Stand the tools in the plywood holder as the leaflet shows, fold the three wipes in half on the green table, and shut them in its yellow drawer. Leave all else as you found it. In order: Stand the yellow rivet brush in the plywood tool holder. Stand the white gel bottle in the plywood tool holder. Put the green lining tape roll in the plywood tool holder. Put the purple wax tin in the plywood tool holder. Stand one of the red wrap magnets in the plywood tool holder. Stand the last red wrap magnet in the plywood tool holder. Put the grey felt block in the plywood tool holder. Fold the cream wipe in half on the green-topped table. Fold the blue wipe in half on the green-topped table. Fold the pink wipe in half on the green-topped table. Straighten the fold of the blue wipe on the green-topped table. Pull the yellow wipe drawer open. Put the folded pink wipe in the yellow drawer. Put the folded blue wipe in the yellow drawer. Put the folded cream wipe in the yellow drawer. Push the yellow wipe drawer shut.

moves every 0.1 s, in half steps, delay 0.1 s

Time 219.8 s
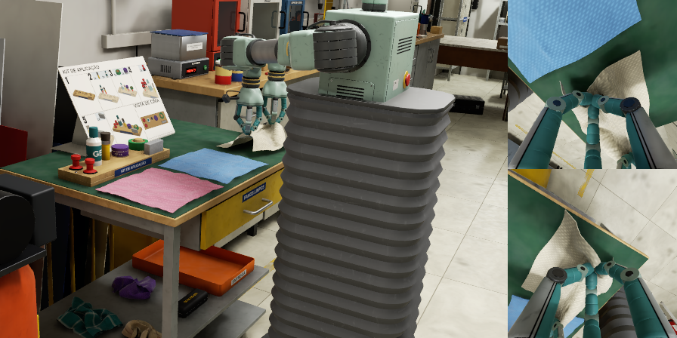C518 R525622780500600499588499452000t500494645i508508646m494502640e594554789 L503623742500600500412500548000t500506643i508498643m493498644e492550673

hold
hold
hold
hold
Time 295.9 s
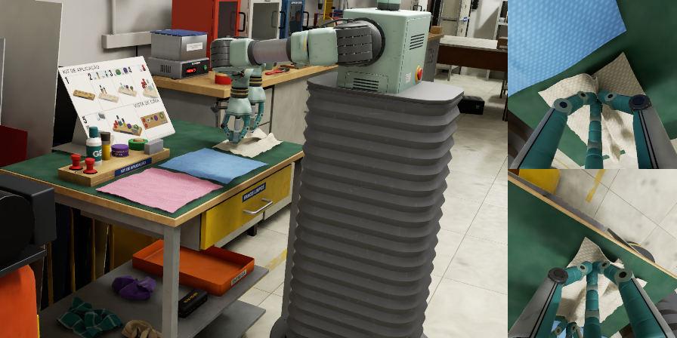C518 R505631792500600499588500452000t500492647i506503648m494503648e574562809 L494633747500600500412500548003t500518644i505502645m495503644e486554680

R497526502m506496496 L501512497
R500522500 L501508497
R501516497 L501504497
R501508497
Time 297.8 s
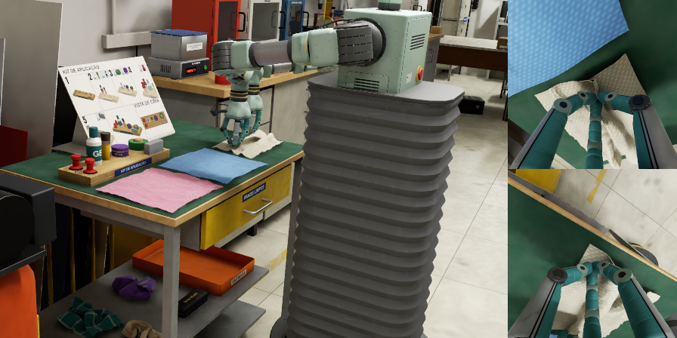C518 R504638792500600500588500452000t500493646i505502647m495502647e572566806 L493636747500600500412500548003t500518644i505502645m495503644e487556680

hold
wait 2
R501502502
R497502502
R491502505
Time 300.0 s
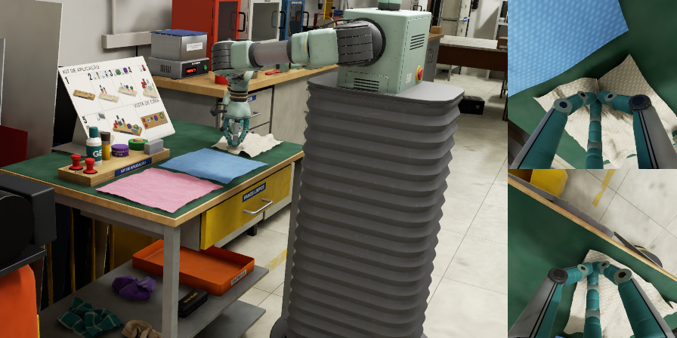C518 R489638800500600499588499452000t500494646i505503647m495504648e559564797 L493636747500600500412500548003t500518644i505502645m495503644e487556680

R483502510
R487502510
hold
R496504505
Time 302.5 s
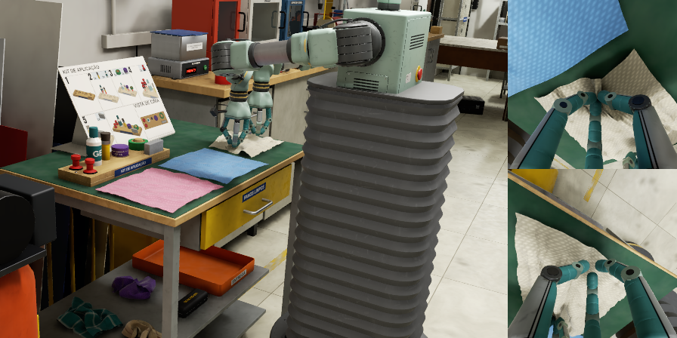C518 R513634786499600501588501453011t500486647i512507647m488507647e579564811 L493636747500600500412500548003t500518644i505502645m495503644e486556680

R510506494
hold
hold
hold
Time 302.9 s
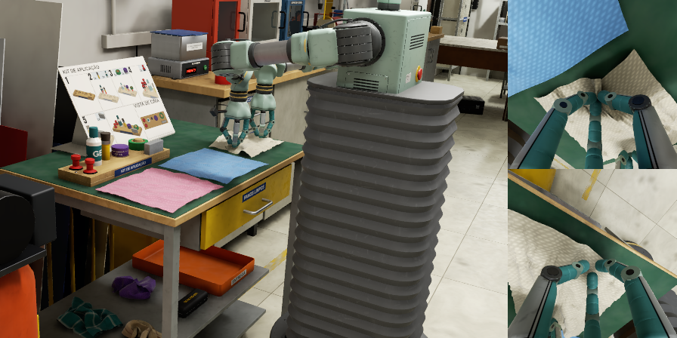C518 R515636785500600501588501452011t500486647i512507647m488507647e580565811 L493636747500600500412500548003t500518644i505502645m495503644e486556680

Rt500491500i498499500m502499500
Rt500492499
Rt500482505
Rt500482504
Rt500482503
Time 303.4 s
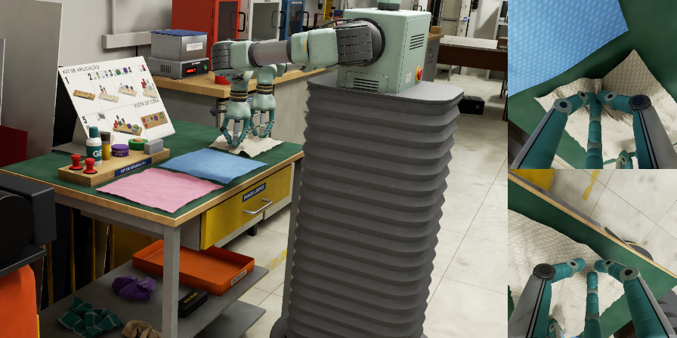C518 R515636785500600501588501452018t500473649i510506647m490506647e580565811 L493636747500600500412500548003t500518644i505502645m495503644e486556680

Rt500482501
Rt500482500
Rt500482500
Rt500483498
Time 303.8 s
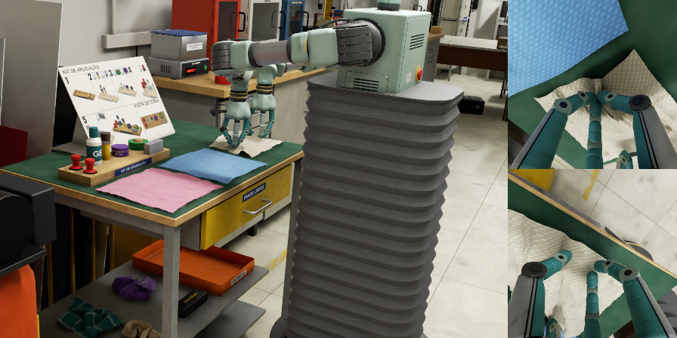C518 R515636785500600501588501452031t500453651i510506647m490506647e580565811 L493636747500600500412500548003t500518644i505502645m495503644e486556680

Rt500485497
Rt500487497
R501498497t500490497
hold
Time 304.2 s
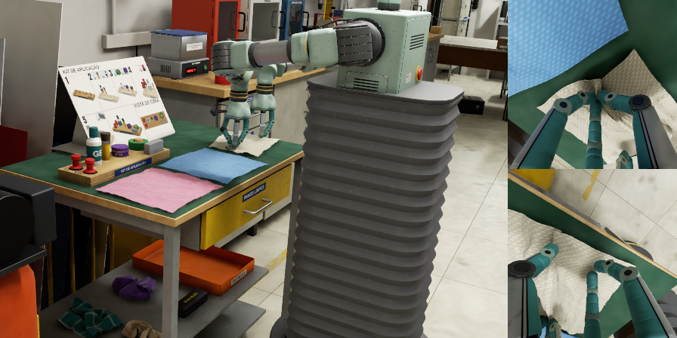C518 R515635785500600501588501452043t500434648i510506647m490506647e580565811 L493636747500600500412500548003t500518644i505502645m495503644e486556680

hold
R501500497
R501508497
R501514497
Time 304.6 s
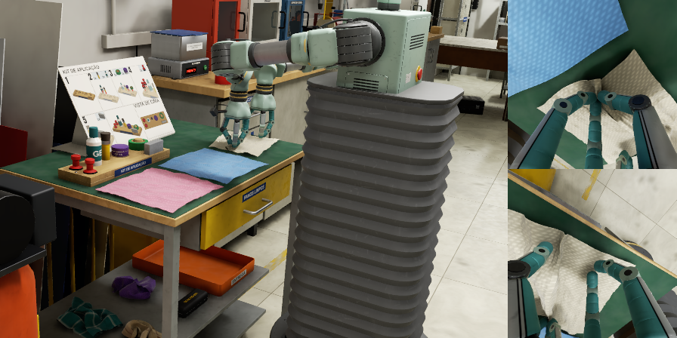C518 R515636785500600501588501452047t500428646i510506647m490506647e580565811 L493636747500600500412500548003t500518644i505502645m495503644e486556680

R501518497
R501516497
R501516497
R501514497
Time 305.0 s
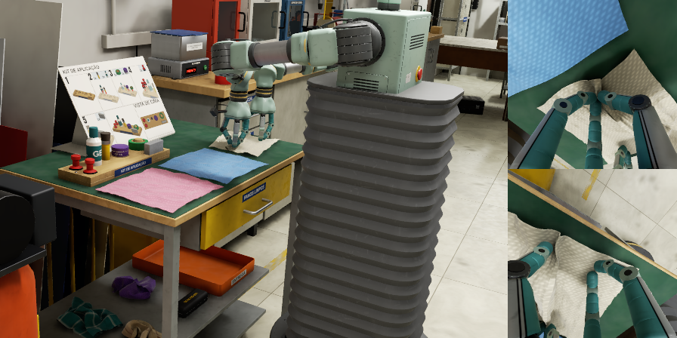C518 R515638785500600501588501452047t500428646i510506647m490506647e579566810 L493636747500600500412500548003t500518644i505502645m495503644e486556680

R502512499
R502508499
R502506499
hold
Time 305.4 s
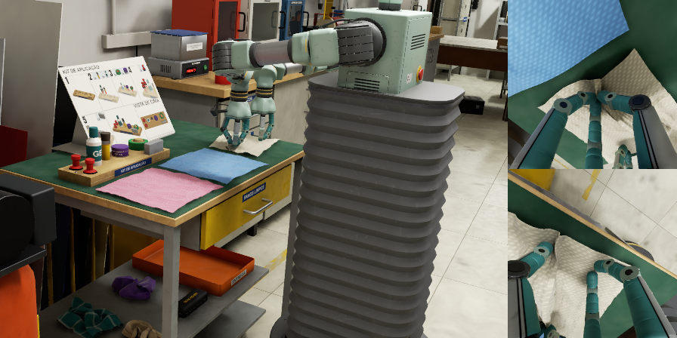C518 R515639785500600501588501453047t500428646i511505646m490506646e579566810 L493636747500600500412500548003t500518644i505502645m495503644e487556680

hold
hold
Rt500519502
hold
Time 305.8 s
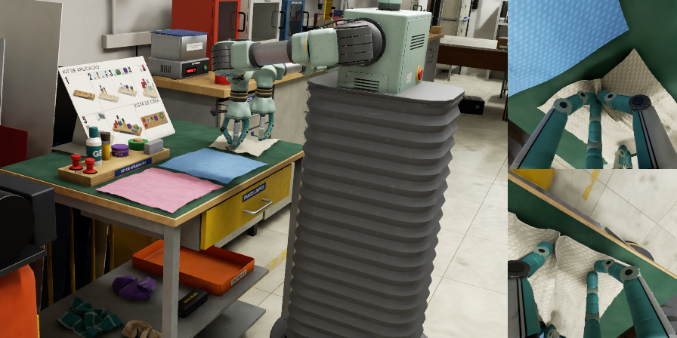C518 R515639785500600501588501453047t500428647i510506646m490506646e579566810 L493636747500600500412500548003t500518644i505502645m495503644e487556680

Rt500517501
Rt500512499
Rt500510498
Rt500507499
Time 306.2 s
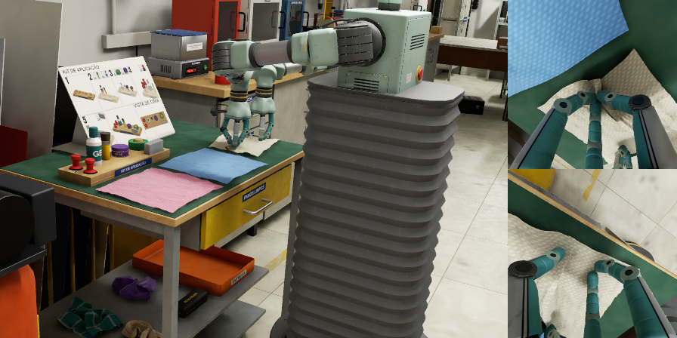C518 R515638785499600501588501453034t500448648i510506646m490506646e579566810 L493636747500600500412500548003t500518644i505502645m495503644e487556680

hold
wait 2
Rt500485499
Rt500491501
Rt500493501
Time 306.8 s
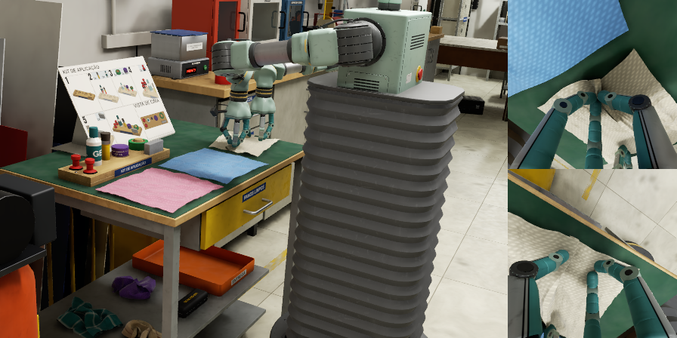C518 R515639785500600501588501453033t500450647i510506646m490506646e579566810 L493636747500600500412500548003t500518644i505502645m495503644e487556680

Rt500497501
Rt500495501
hold
Rt500495500
Rt500494500
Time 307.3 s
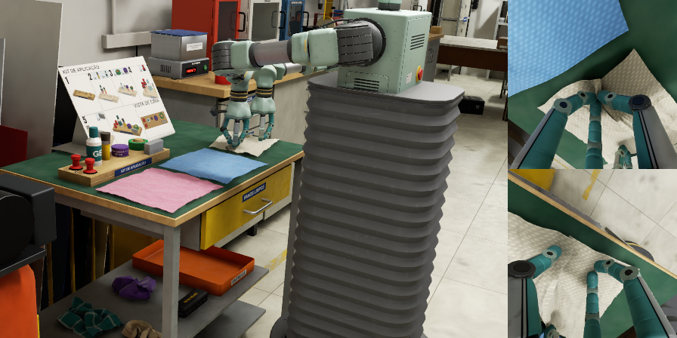C518 R515639785500600501588501452040t500439648i510506646m490506646e579566810 L493636747500600500412500548003t500518644i505502645m495503644e487556680

hold
Rt500495500
Rt500495500
Rt500495500
Rt500495500
Rt500494499
hold
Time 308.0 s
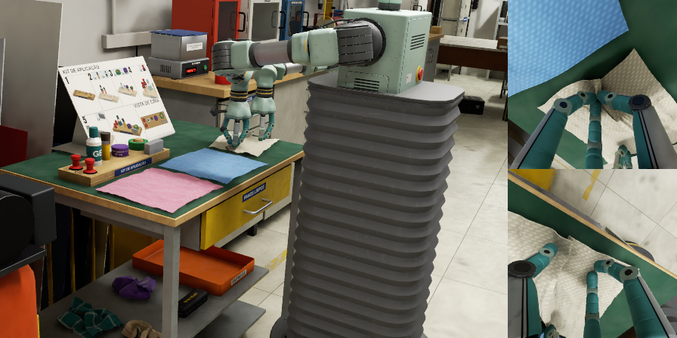C518 R515638785499600501588501452043t500434649i510505646m490505646e580566810 L493636747500600500412500548003t500518644i505502645m495503644e487556680

Rt500494499
Rt500495500
Rt500496500
Rt500495499
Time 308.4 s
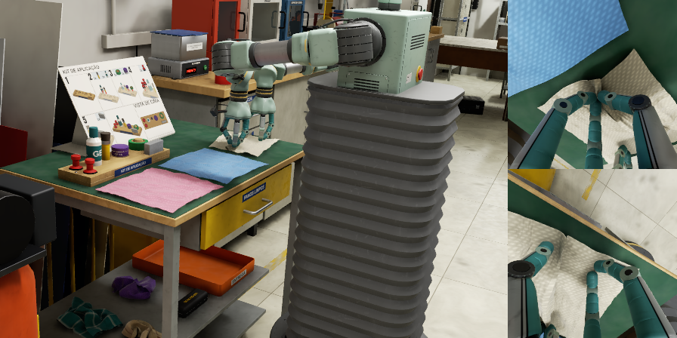C518 R515639785499600501588501452047t500428649i510505646m490506646e579566810 L493636747500600500412500548003t500518644i505502645m495503644e487556680

Rt500494499
R501504497t500494499
R501498497t500495499
R501492497t500495499
R502486499t500495499
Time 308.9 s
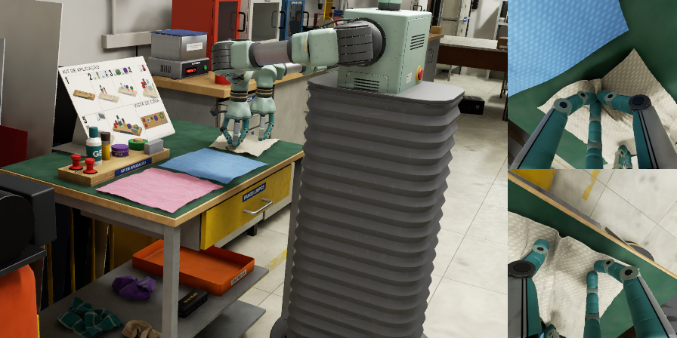C518 R515638785500600501588501453051t500422647i510505646m490506646e579566810 L493636747500600500412500548003t500518644i505502645m495503644e487556680

R502484499t500495499
hold
R502490496t500498499
hold
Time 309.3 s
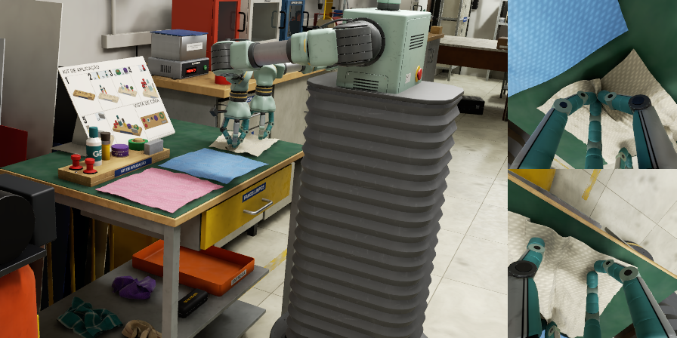C518 R515637785500600501588501453056t500415646i510506647m490506647e580565811 L493636747500600500412500548003t500518644i505502645m495503644e486556680

hold
hold
Rt500504500
Rt500511503
Rt500516505
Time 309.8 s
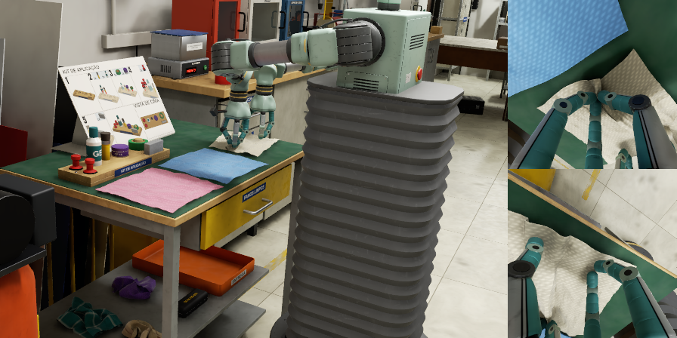C518 R515637785500600501588501452055t500416646i510506647m490506647e580565811 L493636747500600500412500548003t500518644i505502645m495503644e486556680

Rt500518504
Rt500514502
Rt500510501
Rt500509500
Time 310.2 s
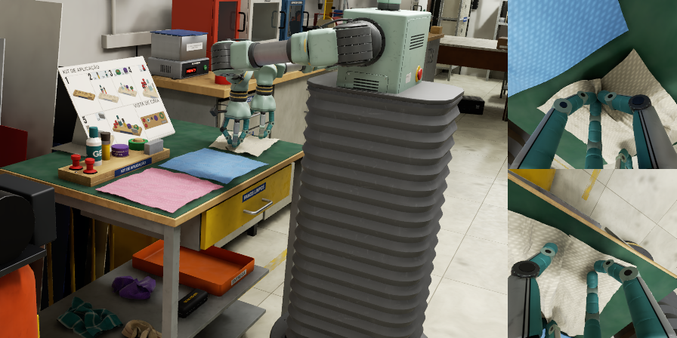C518 R515637785500600501588501452041t500437650i510506647m490506647e580565811 L493636747500600500412500548003t500518644i505502645m495503644e486556680

Rt500509499
Rt500507499
Rt500507498
Rt500507498
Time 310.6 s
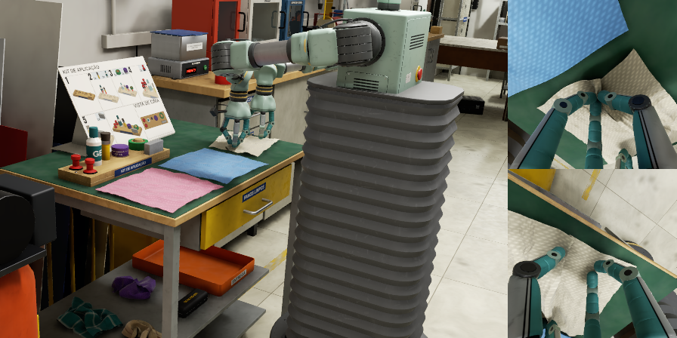C518 R515637785500600501588501452035t500446650i510506647m490506647e580565811 L493636747500600500412500548003t500518644i505502645m495503644e486556680

Rt500507498
Rt500506498
hold
hold
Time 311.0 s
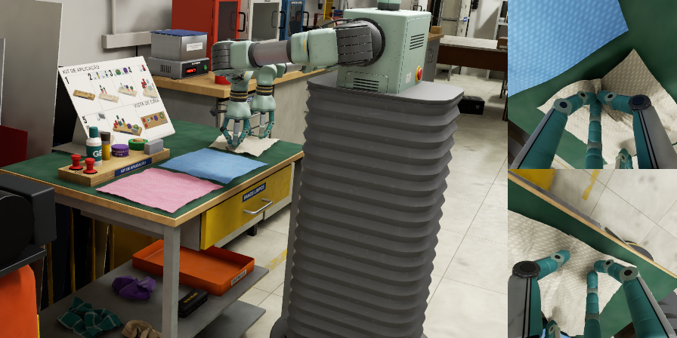C518 R515637785500600501588501453030t500455647i510506647m490506647e580565811 L493636747500600500412500548003t500518644i505502645m495503644e486556680

R496496500500498500500
R489496504500494500500
R477494509500490500500
R470492513500488500500
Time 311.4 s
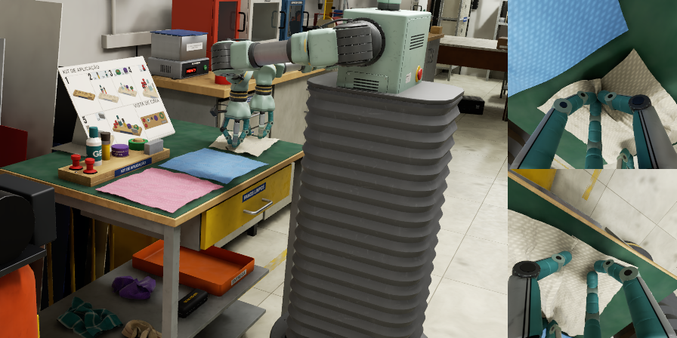C518 R514636786500600501589500454028t500457647i510506647m490506647e579565810 L493636747500600500412500548003t500518644i505502645m495503644e486556680

R467492515500486500500
R467494515500486500500
R473498513500486500500
R482502508500490500500
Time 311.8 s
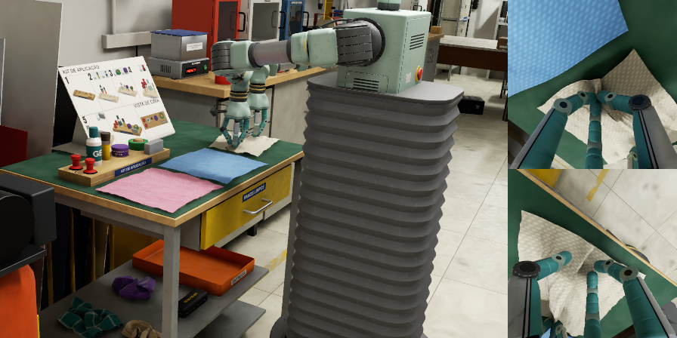C518 R508636788500600500592500461028t500457647i510506647m490506647e575564809 L493636747500600500412500548003t500518644i505502645m495503644e486556680

R490502503
hold
hold
hold
hold
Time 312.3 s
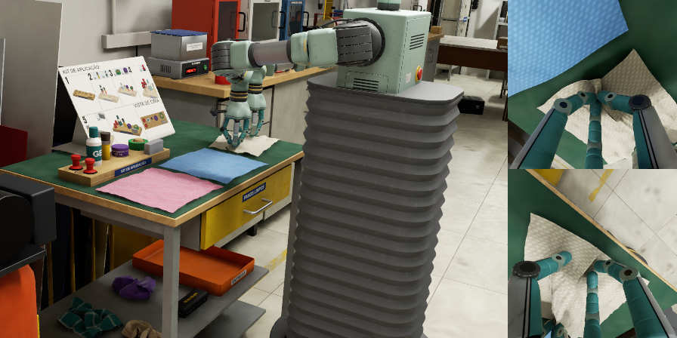C518 R506637789500600500593500464028t500457647i510506647m490506647e573563808 L493636747500600500412500548003t500518644i505502645m495503644e486556680

R501500497
R501504497
R501508497500498500500
R501508497
R501508497
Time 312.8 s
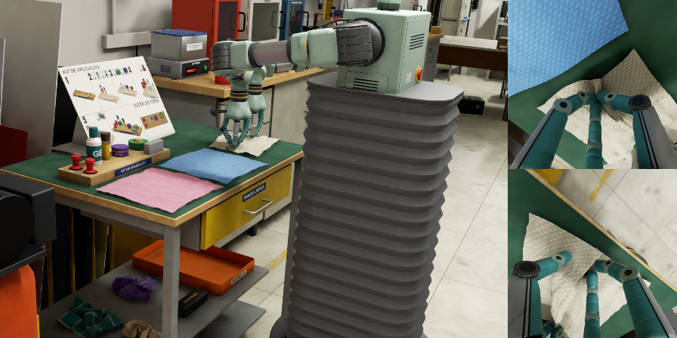C518 R506638789500600500594500465028t500457647i510506647m490506647e573564808 L493636747500600500412500548003t500518644i505502645m495503644e486556680

R501506497
R501506497
hold
R501504497
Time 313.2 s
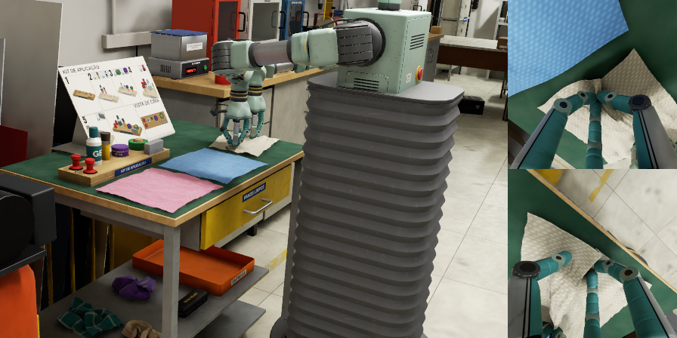C518 R506638789500600500594500465028t500457647i510506647m490506647e573565807 L493636747500600500412500548003t500518644i505502645m495503644e486556680

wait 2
Rt500483500
hold
Rt500485500
hold
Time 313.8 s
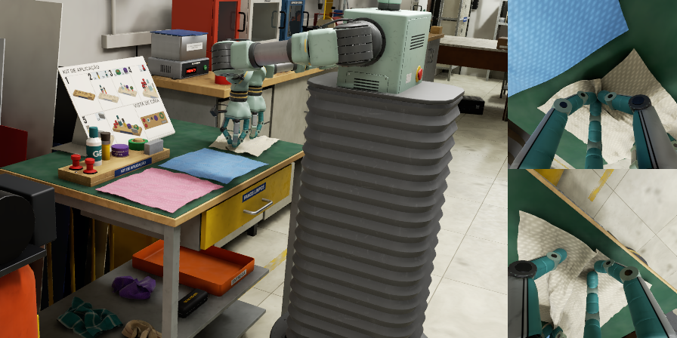C518 R506638789500600500594500465036t500445647i510506647m490506647e573565807 L493636747500600500412500548003t500518644i505502645m495503644e487556680

Rt500497500
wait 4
Rt500495501
hold
Rt500495500
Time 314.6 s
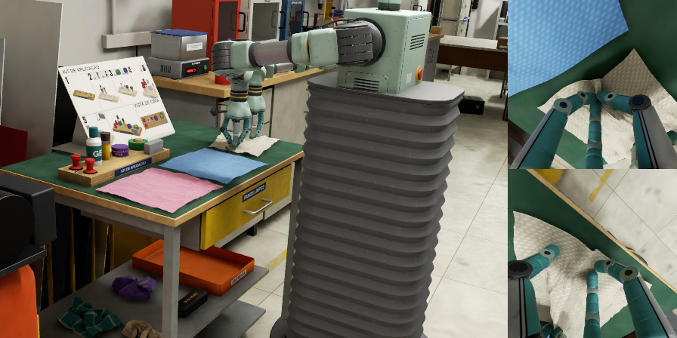C518 R506638789500600500594500465043t500435648i510506647m490506647e573565807 L493636747500600500412500548003t500518644i505502645m495503644e487556680

Rt500494500
Rt500494500
Rt500495500
Rt500494499
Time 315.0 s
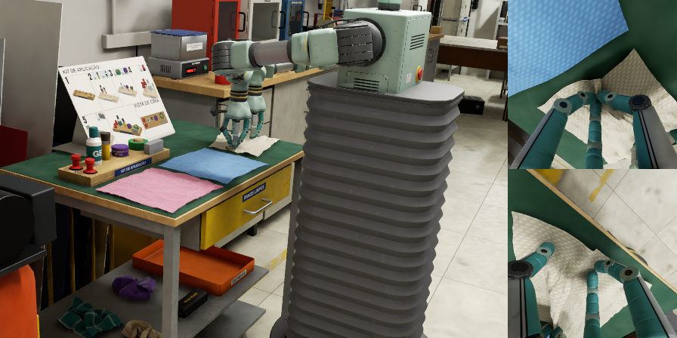C518 R506638789500600500594500465046t500430648i510506647m490506647e573565807 L493636747500600500412500548003t500518644i505502645m495503644e487556680

Rt500494499
Rt500494499
Rt500495499
Rt500495499
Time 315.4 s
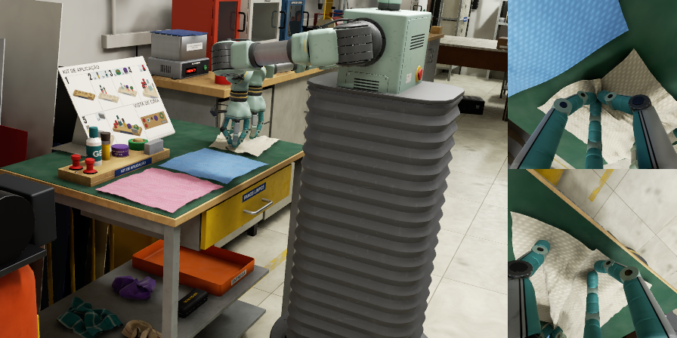C518 R506638789500600500594500465051t500423647i510506647m490506647e573565807 L493636747500600500412500548003t500518644i505502645m495503644e487556680

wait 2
Rt500499500
R502500496
R502494496
R501488497
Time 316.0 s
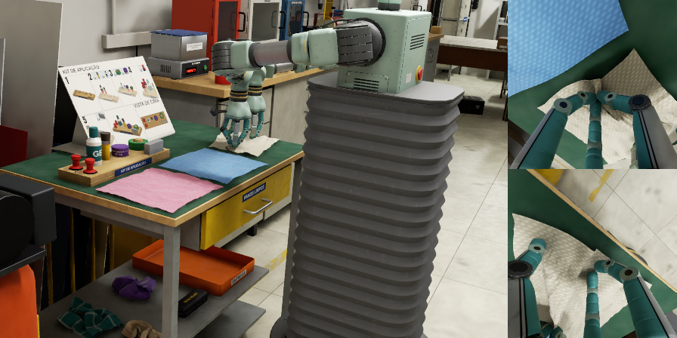C518 R506638789500600500594500465054t500419646i510506647m490506647e573564807 L493636747500600500412500548003t500518644i505502645m495503644e487556680

R501478497
R501474497
R503472498
R503478498
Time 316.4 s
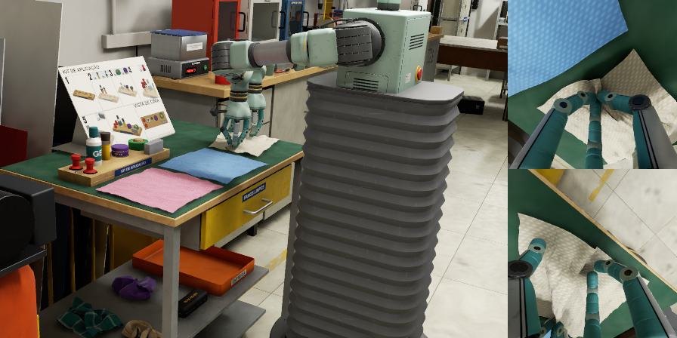C518 R506635789500600500594500465054t500419646i510506647m490506647e573563808 L493636747500600500412500548003t500518644i505502645m495503644e486556680

hold
R501494497
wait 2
Rt500511503i505503500m495503500
Rt500514503
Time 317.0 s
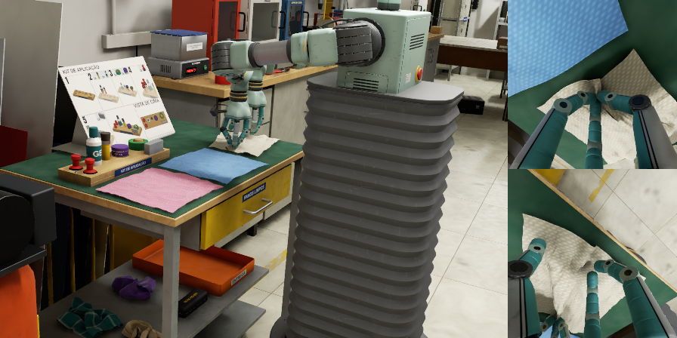C518 R506634789500600500594500465054t500419646i510506647m490506647e573562809 L493636747500600500412500548003t500518644i505502645m495503644e486556680

Rt500513503i505503500m495503500
Rt500510501i505503499m495503499
Rt500509500i505503499m495503499
Rt500508500i506504500m494504500
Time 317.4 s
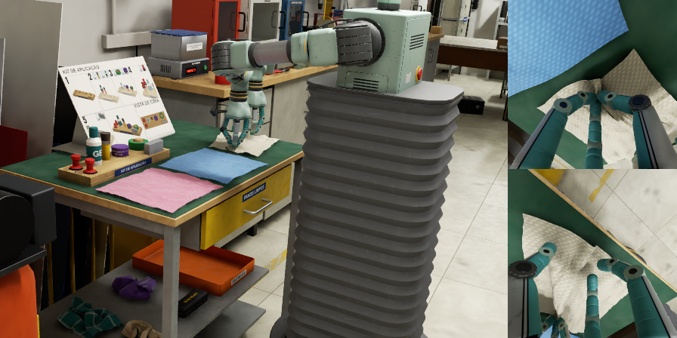C518 R506634789500600500594500465052t500435649i516509646m484509646e573562809 L493636747500600500412500548003t500518644i505502645m495503644e486556680

Rt500508499i507504501m492504501
Rt500508499i506504501
Rt500507498
Rt500507498i502501500m498501500
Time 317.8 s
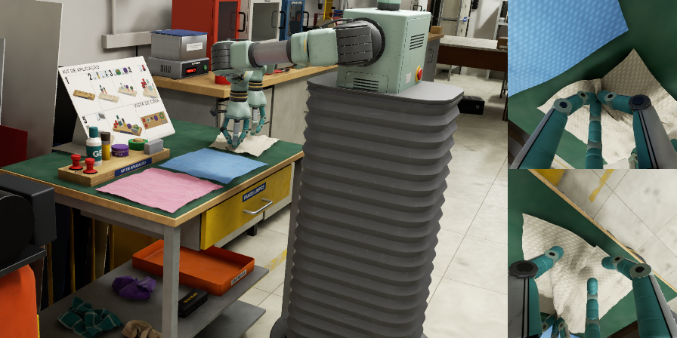C518 R506634789500600500594500465056t500444649i522513647m477513646e573562808 L493636747500600500412500548003t500518644i505502645m495503644e486556680

hold
hold
hold
R501498497
R500506496
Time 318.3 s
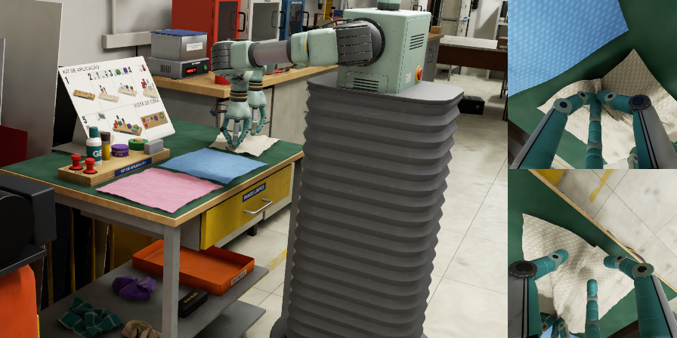C518 R506634789500600500594500465054t500451647i524514647m475514647e573562808 L493636747500600500412500548003t500518644i505502645m495503644e486556680

R499514494
R499522494
R497524495
R498520497
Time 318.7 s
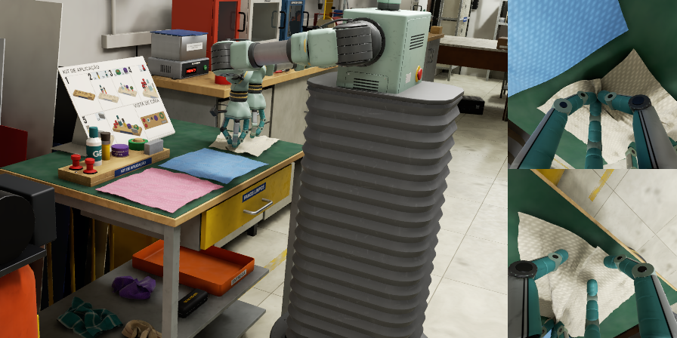C518 R506637789500600500594500465054t500451647i524514647m475514647e573563808 L493636747500600500412500548003t500518644i505502645m495503644e486556680

R500516496
R500512496
hold
R501508497
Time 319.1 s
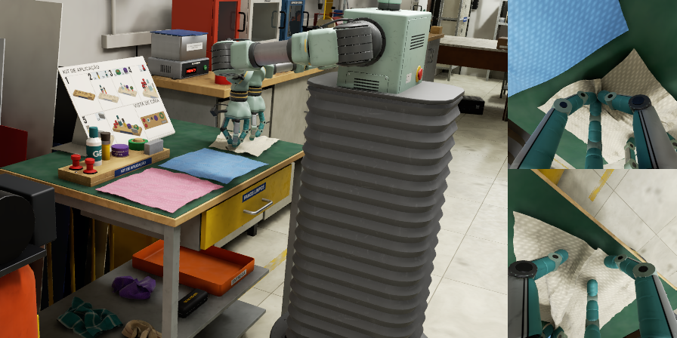C518 R506639789500600500594500465054t500451647i525514646m476514646e572565807 L493636747500600500412500548003t500518644i505502645m495503644e486556680

R501506497
hold
hold
hold
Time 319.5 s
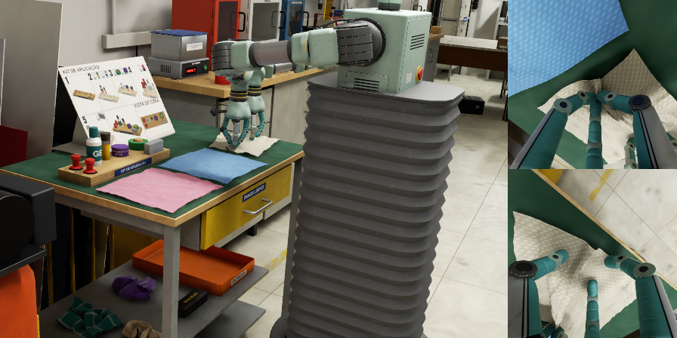C518 R506639789500600500594500465054t500452647i525515646m476515646e572565807 L493636747500600500412500548003t500518644i505502645m495503644e487556680

R502504496t500505500i497498501m503498501
hold
Rt500505500
Rt500505500i500500499m505497500
R501504497t500505500
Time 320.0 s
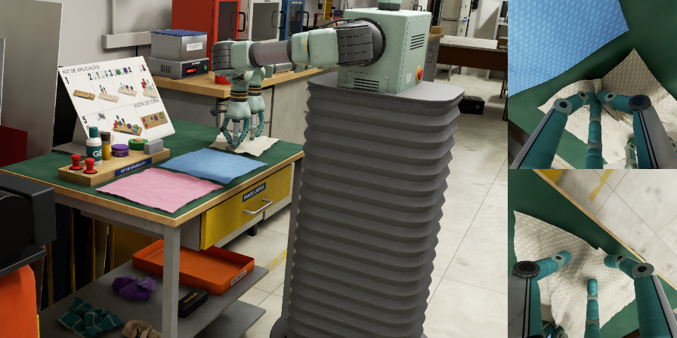C518 R506638789500600500594500465050t500456647i525514647m477514647e572564807 L493636747500600500412500548003t500518644i505502645m495503644e487556680

Rt500505500m501499500
Rt500505500
R503504501t500505500i501501501
Rt500505500
Rt500505500m500498500
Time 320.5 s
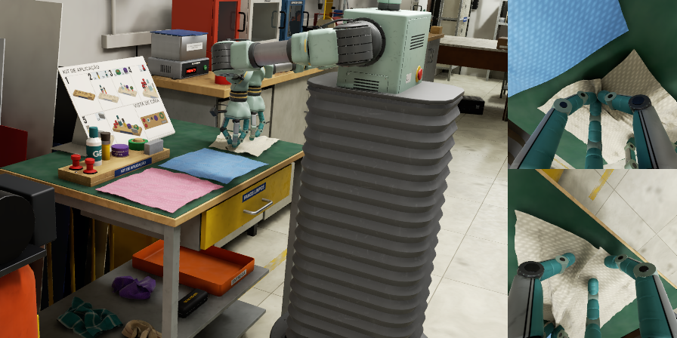C518 R505638788500600500594500465045t500463647i525515646m478514647e572565807 L493636747500600500412500548003t500518644i505502645m495503644e487556680

Rt500505500
Rt500506500
Rt500506500
R504506500t500506500
